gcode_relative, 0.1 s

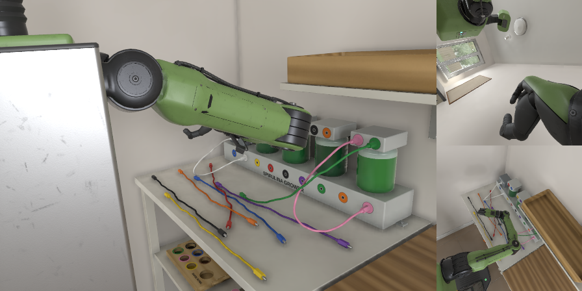R 427 -332 294, 53 79 -31, -13 43 89, 14, tips 18 26 106, 17 68 108, 7 43 74, -10 40 66. Base. Camera -517 -101 508, 90 -33 -28, -37 -93 -6

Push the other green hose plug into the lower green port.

G91 G1 X-1.3 Y-0.4 Z-0.2 A0.0 B0.0 C0.0 S13.9
M100 (base) 26.3 -0.4 -2.3
